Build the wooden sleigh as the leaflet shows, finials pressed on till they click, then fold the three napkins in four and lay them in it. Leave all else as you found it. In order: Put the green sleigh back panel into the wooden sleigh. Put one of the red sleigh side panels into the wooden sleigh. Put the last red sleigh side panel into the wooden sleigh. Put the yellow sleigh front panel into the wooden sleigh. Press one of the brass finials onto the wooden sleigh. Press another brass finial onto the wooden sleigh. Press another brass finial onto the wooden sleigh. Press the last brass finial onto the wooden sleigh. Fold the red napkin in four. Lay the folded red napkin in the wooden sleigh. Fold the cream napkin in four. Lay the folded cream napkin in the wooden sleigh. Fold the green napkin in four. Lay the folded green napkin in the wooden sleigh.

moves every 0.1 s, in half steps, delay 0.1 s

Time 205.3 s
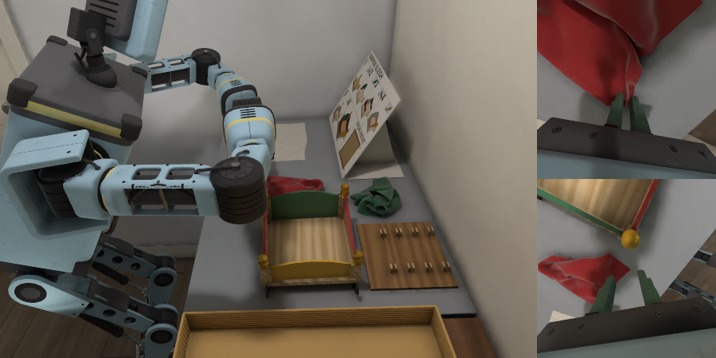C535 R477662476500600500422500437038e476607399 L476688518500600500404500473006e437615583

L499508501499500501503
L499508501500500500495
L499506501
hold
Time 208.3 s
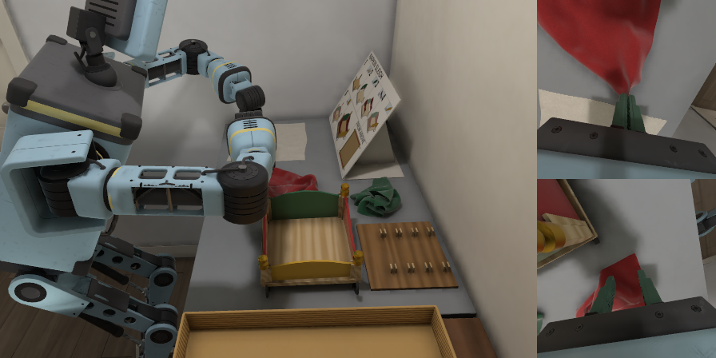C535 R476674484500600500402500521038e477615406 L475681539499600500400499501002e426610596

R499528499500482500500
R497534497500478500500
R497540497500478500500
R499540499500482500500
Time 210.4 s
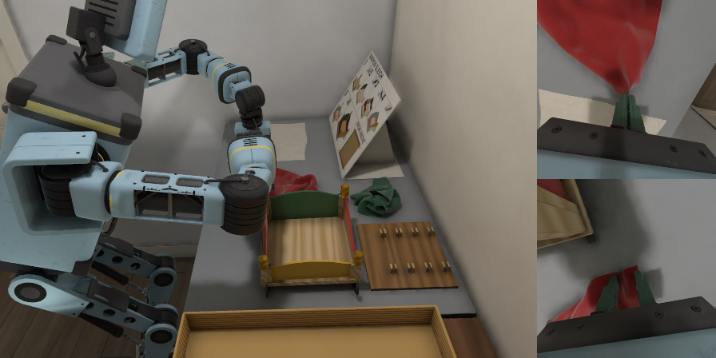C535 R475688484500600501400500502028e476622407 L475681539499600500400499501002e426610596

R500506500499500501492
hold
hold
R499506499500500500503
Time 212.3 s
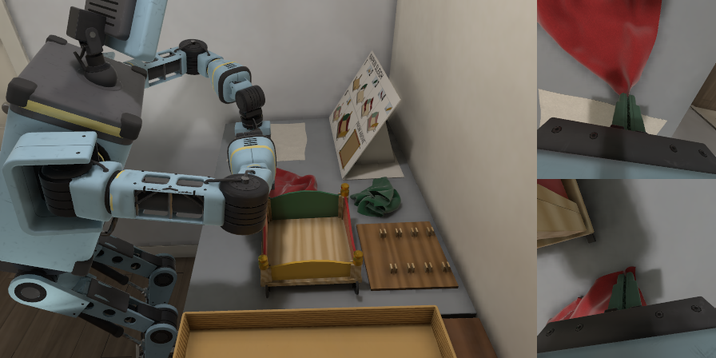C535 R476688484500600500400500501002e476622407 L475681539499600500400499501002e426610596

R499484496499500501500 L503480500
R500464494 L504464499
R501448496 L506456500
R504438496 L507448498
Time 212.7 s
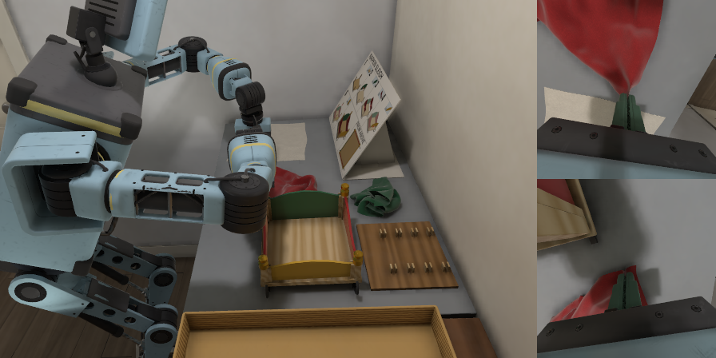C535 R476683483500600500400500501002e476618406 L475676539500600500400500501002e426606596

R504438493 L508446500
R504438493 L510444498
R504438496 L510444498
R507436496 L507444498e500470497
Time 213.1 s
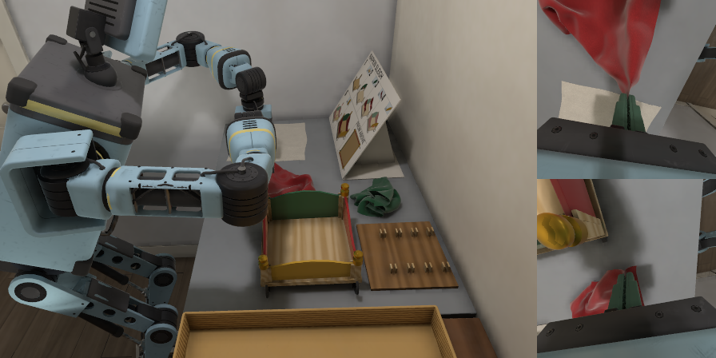C535 R476670482500600500400500501002e477611404 L477664539499600500400499501002e426601596

R507436496 L507444498e500466497
R503438494 L504444499
R501438496 L501444499
R499436496 L496446499
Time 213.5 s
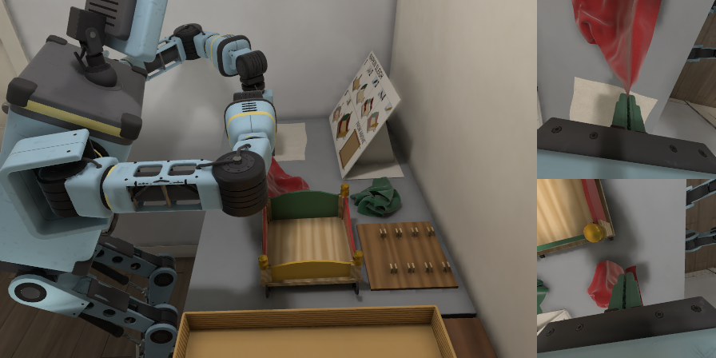C535 R477656481500600500400500501002e477604403 L478652538499600500400499501002e426595595

R494436497 L490446499
R487438499 L486446500
R483440500e497460503 L482446502
R480440500 L482446502e486468503
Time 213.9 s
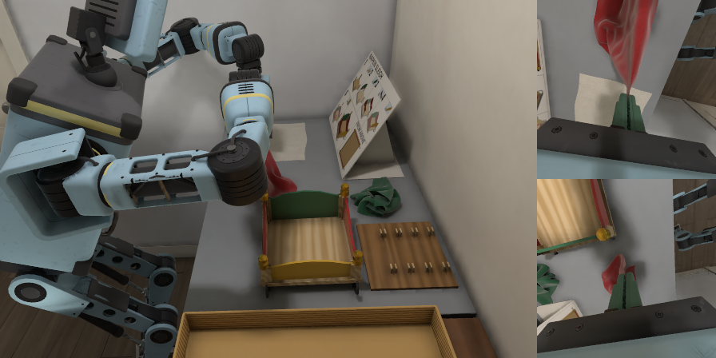C535 R475642480500600500400500501002e476597403 L476640538500600500400500501002e424591595

R479440499 L480448500e487468502
R479440499 L480446500
R479442499e492460503 L482448502
R480444500e487450502 L482450502
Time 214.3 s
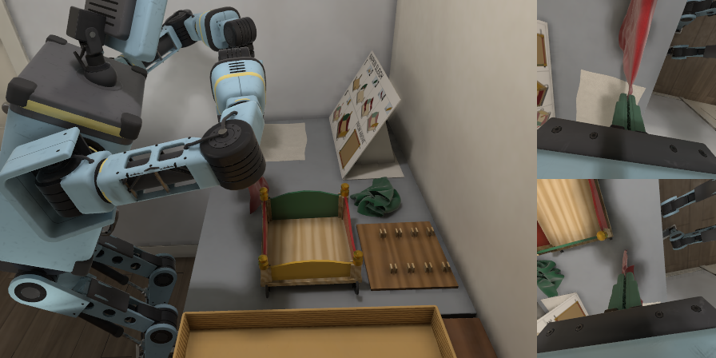C535 R471630480500600500400500501002e475589404 L472628538500600500400500501002e421585596

R482446502e487454502 L483454500
R486458500e490468502 L486464500
R490472499 L492474500
R496486499
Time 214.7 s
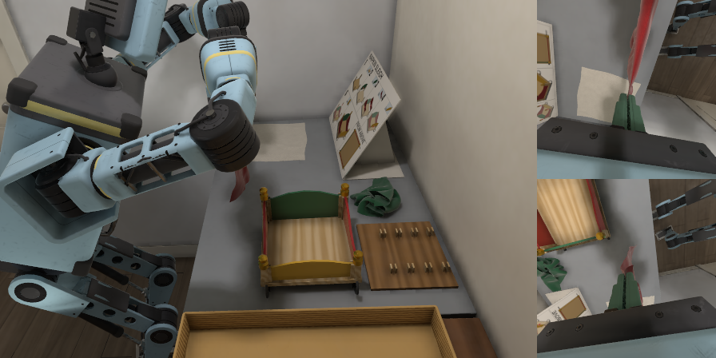C535 R467619480500600500400500501002e472581404 L468619539500600500400500501002e420581596

L500496500
hold
L500500500501502499500
hold
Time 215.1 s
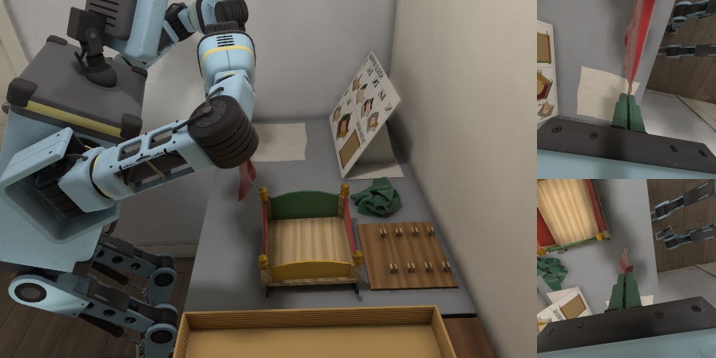C535 R467618480500600499400500501002e472581405 L468618539499600500400499501002e420581596

L500500500500500500500
hold
hold
hold
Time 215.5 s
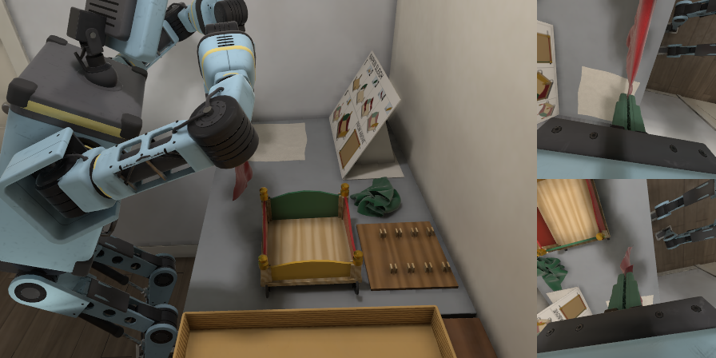C535 R467618480500600499400500501002e472581405 L468618539500600500400500502002e420581596

hold
hold
hold
hold
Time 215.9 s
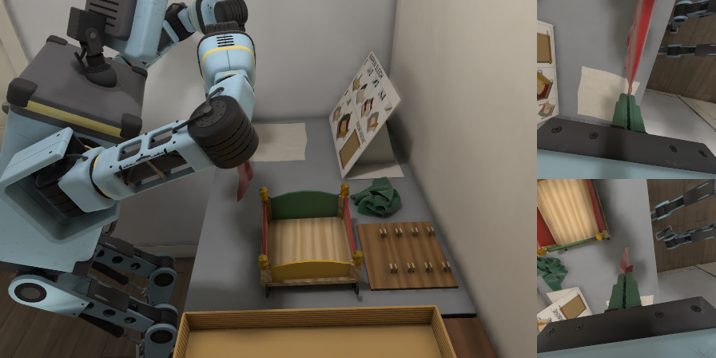C535 R467618480500600499400500501002e472581405 L468618539500600500400500502002e420581596

hold
hold
hold
hold
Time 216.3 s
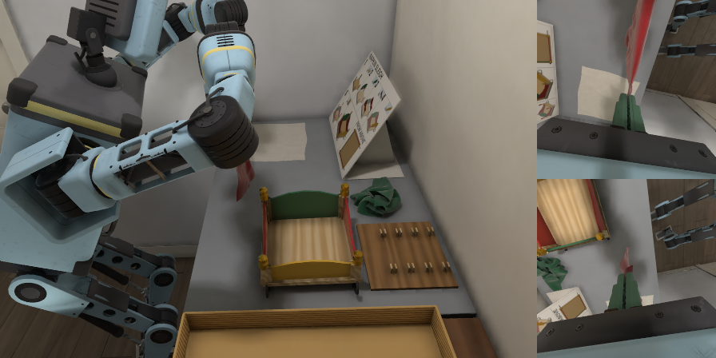C535 R467618480500600499400500501002e472581405 L468618539500600500400500502002e420581596

hold
hold
hold
hold
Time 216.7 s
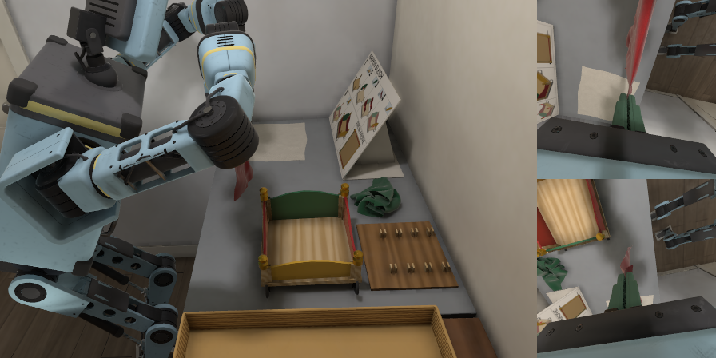C535 R467618480500600499400500501002e472581405 L468618539500600500400500502002e420581596

hold
hold
hold
hold
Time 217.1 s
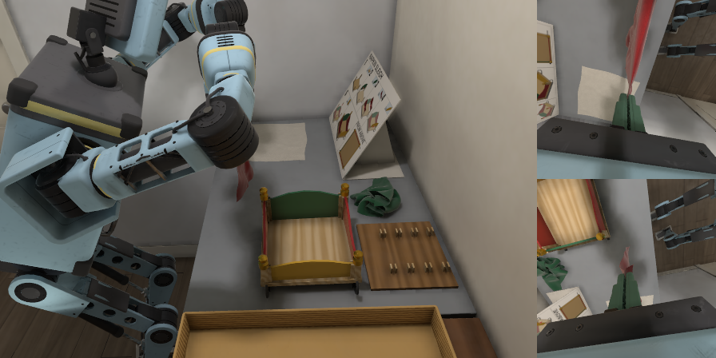C535 R467618480500600499400500501002e472581405 L468618539500600500400500502002e420581596

hold
hold
R496506501 L496506499
R490514502 L490512499
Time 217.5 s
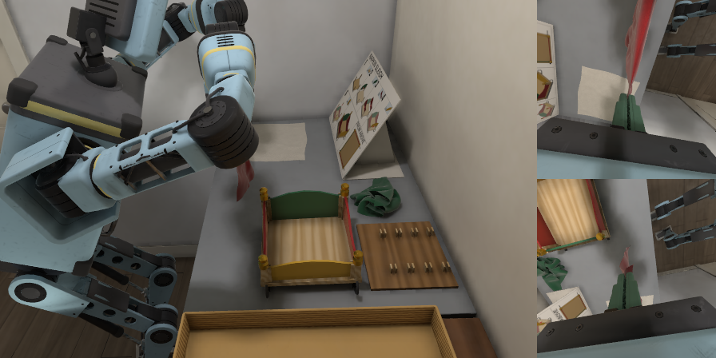C535 R467619480500600500400500501002e472581405 L468619538500600500400500502002e419581596

R483522500501500501500 L484522502
R479528499 L479530502
R479536502 L479536502
R482540502 L484538502
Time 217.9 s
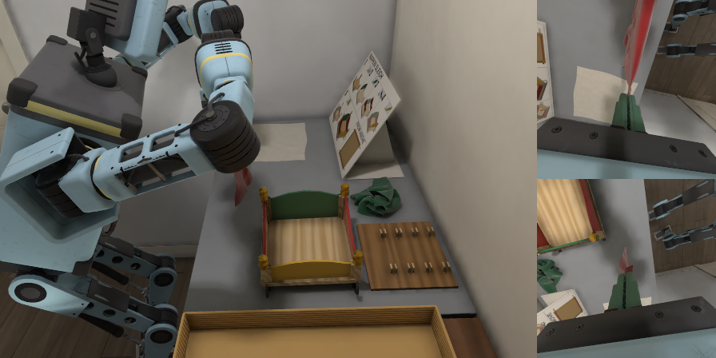C535 R463625480499600500400499501002e473584404 L464625539500600500400500502002e418584598

R493542502500502500500 L494542500
R504542499 L506542500e503514503
R516540498 L517540500e507510498
R524536498 L524534498
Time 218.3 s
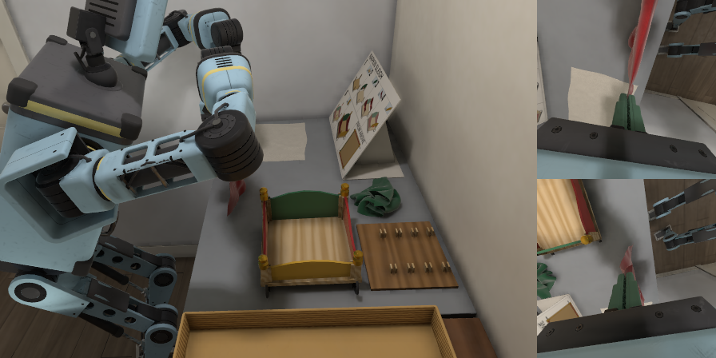C535 R463633480499600500400499502002e474588404 L465633539500600500400500502002e418588599

R531532500 L528532500
R533530501 L533532501
R534530500 L534530500
R533530498 L533528498
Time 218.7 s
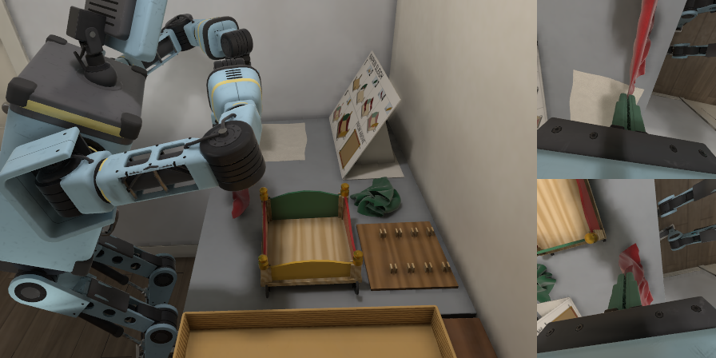C535 R470640480499600500400499502002e475593403 L471640539499600500400499502002e422591597

R533530498 L534528500
R534528500 L534528500
R534528500 L534528500
R534528500 L534528500
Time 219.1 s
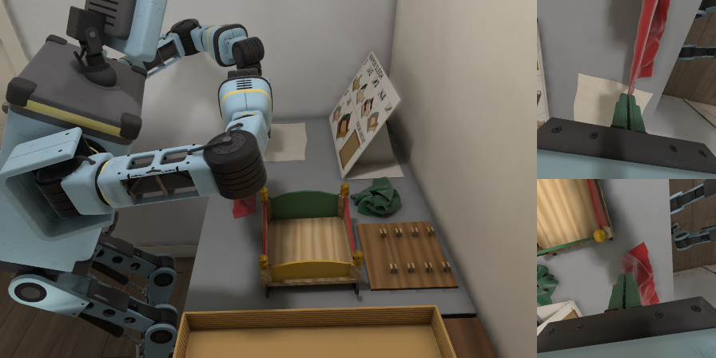C535 R477647480499600500400499502002e476597402 L478646539499600500400499502002e426594594

R534528500 L534528500
R534528500 L534528500e517510486
R534528500 L535528498e518506484
R535528498 L537526499
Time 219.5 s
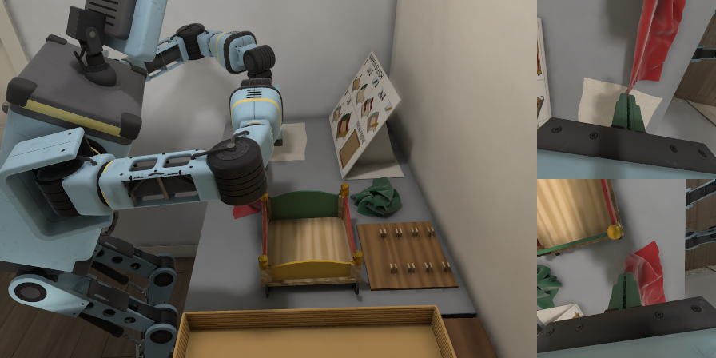C535 R484652480499600500400499502002e476600403 L486652538499600500400499502002e430596591

R533530498 L534528500
R534528500 L534528500499498499500
R534528500 L534528500
R534528500e502510507 L534528500
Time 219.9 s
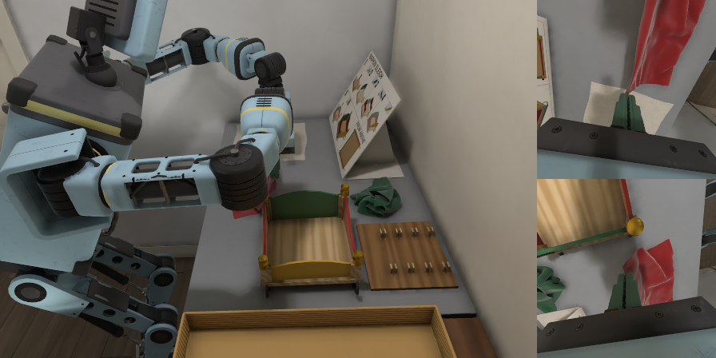C535 R492659480499600500400499502002e477604403 L493658538500600499400500501002e434600587

R534528500e502508510 L534528500
R534528500 L535528501
R534528500 L534528500
R533528498 L534528500
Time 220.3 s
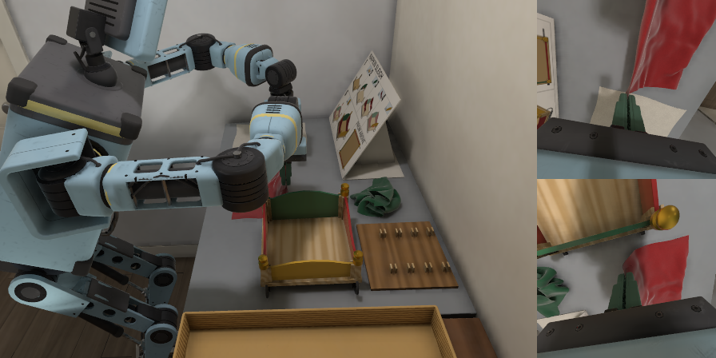C535 R499665479499600500400499502002e477607405 L501665538499600499400499501002e438604582

R533526498 L534526500
R531524500 L531524500
R523520500 L524518498
R514514500 L516512498
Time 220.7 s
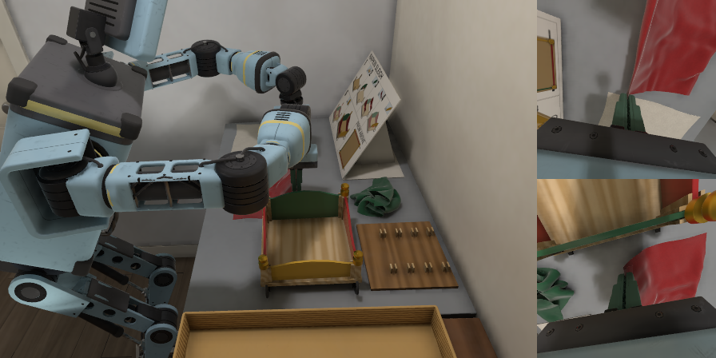C535 R505670479499600500400499502002e477609407 L507670538499600499400499501002e441607577

R508506500 L508506500
R503502500
hold
hold
hold
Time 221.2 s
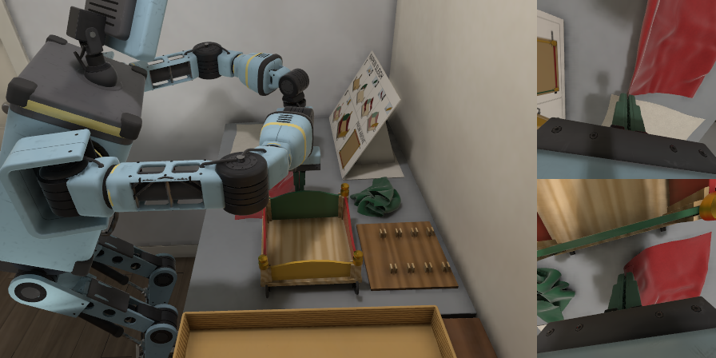C535 R506671479499600501400499502002e477610408 L508670538500600500400500501002e442607576

hold
R506498500500500497500 L504498501500502497500
R511496500500500494500 L510496501500502494500
R518492498498500490500 L518494498501500490500
R524490498498498487500 L524492498500500486500e499486501
R530490498498498484500 L528490500500502483500e497486503
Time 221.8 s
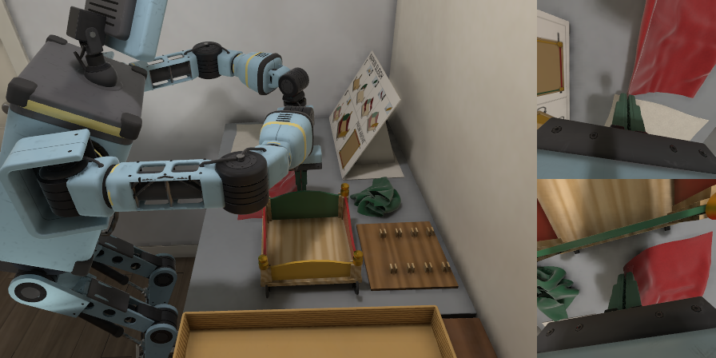C535 R509670479505600500400505502002e477609408 L511670538505600500400505501002e441606576

R531490500500500483500 L530490501500502483500e501496501
R531490500500500483500 L530492498500500483500
R531494497500500483500 L530494498500500483500
R533490498500500483500 L531490500500500483500
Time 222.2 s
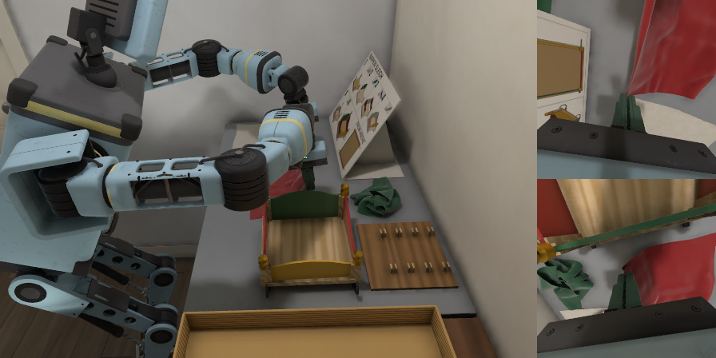C535 R516668479517599500401517501002e477607408 L517668538517598500402517502002e441606577

R528496500498500484500 L527496501500500486500
R521498501500500489500 L523498500500500489500
R516498501500500492500 L514498500500500492500
L507498498
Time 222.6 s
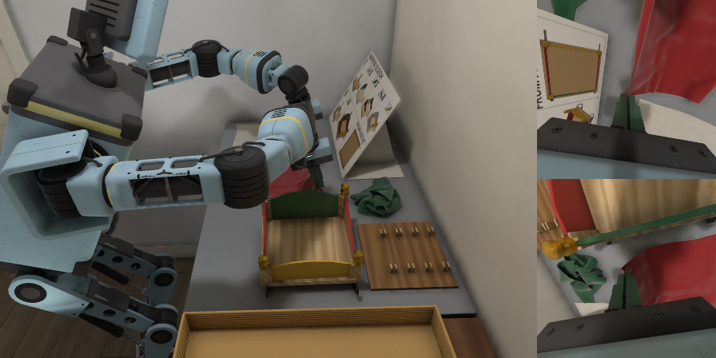C535 R521667479526597499403526501002e477606408 L522667538526596500404526502002e441606576

hold
R500500500
hold
hold
R500496500 L500496500
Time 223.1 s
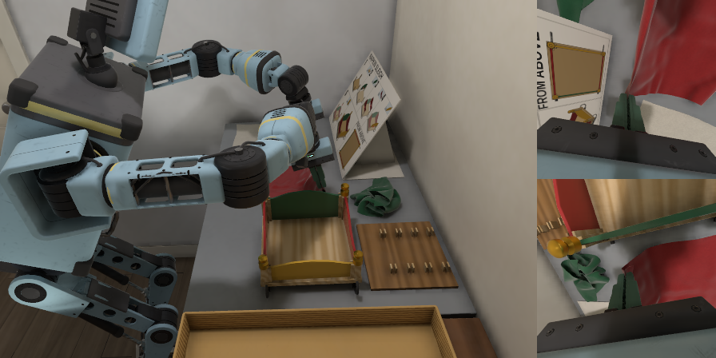C535 R522667479527596499404527501002e477606408 L523666538528596500404528502002e441606576

R501490499 L501490501
R501482499 L503482500
R501476499501502499500 L503478500
R503474500 L503474500
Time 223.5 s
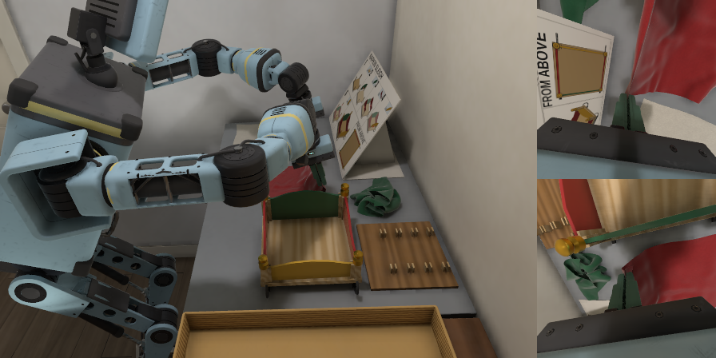C535 R522663479528596500404528501002e477605408 L523663538528596500404528502002e441605576

R503474500 L501474501500498500500
R500474500 L500474500
R499472499 L500474500
R499472499 L499472499
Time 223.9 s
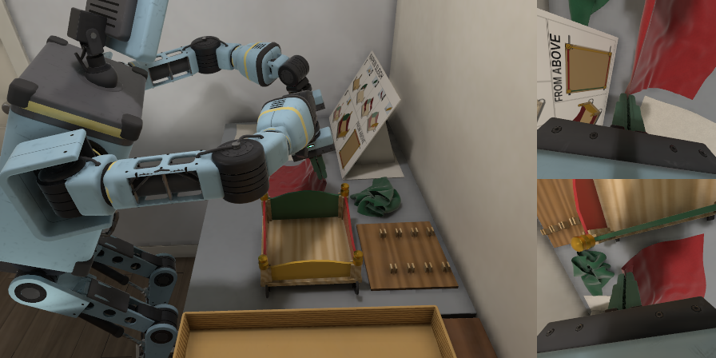C535 R522657479528596500404528502002e477602408 L524657538528596500404528501002e441602576

R497476500e496478499 L497476500e500480500
R499482501e499484501 L497482500
R499486501 L499486501
hold
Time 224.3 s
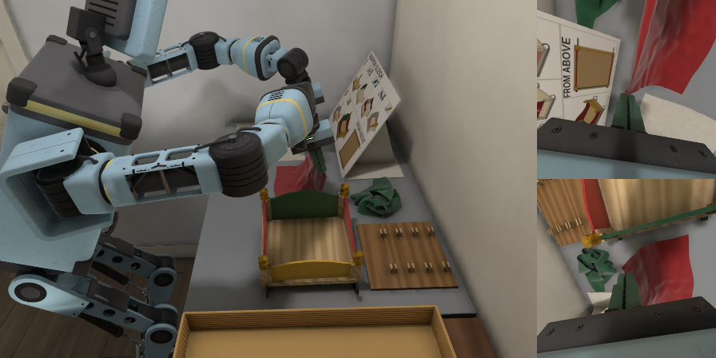C535 R522653479528596500404528502002e477599408 L523653538527596500404527501002e441599576

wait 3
R500500500
hold
hold
R501502499 L501502499
R506508497 L506508497
R510516496500500497500 L510514496500500497500
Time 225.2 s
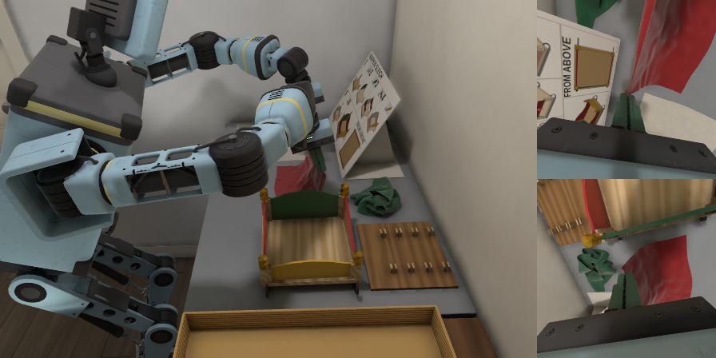C535 R522653479528596500404528502002e477599408 L523653538528596500404528501002e441600576

R514520497 L514520497
R515524496500500497500 L515524496501500496500
R515526496499500496500 L517526494500500494500
R513530496500500494500 L514528494500500494500
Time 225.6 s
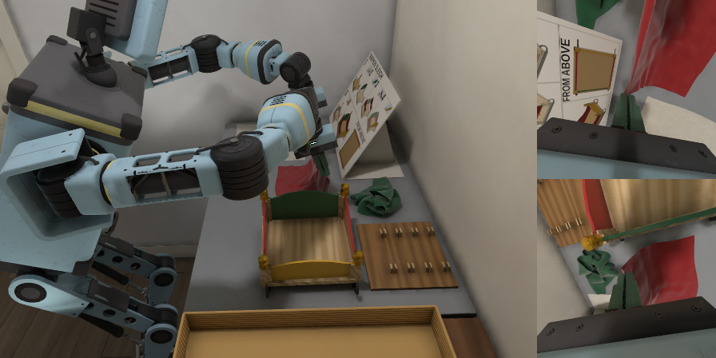C535 R525658478530596499404530502002e477602408 L526658537530595500405530501002e443603574

R508530497 L508530497
R504530499501500496500 L504532499500500494500
R500530500500500494500 L500532500
R493530499 L493528502500502494500
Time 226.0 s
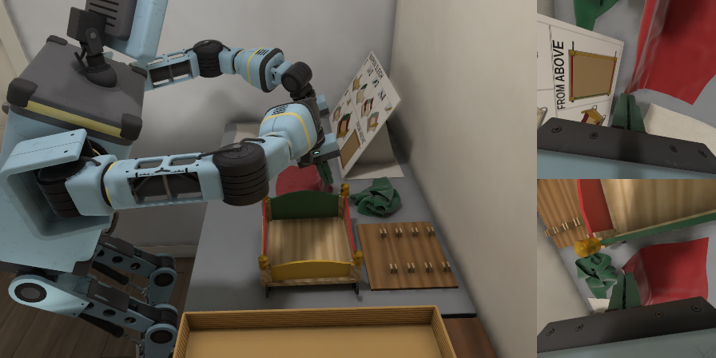C535 R527664477533594500406533502002e477605407 L528665536533594500406533501002e443606574

R486526500499498496500 L487526499
R482522502 L482524499500500497500e489502517
R477520500501500496500 L477520500499500496500
R475520500501502496500 L475518500
